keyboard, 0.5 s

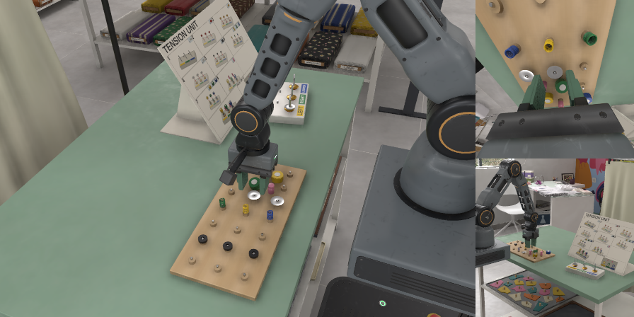R 9 640 695, 0 100 -1, -94 0 34, 38. Base. Camera 701, -3 63 77, 100 4 0

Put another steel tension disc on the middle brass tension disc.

> a2 f16 s4 i1
